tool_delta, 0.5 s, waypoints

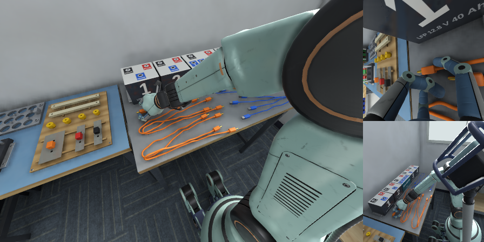R -187 422 380, -71 63 32, 57 78 -27, 41, tips 0 28 102, 24 16 147, -25 14 147. Base. Camera 448, 0 81 59, 100 0 0

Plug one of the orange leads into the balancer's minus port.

R500500500500500500499t500500500i501497499m500500500 B500500500
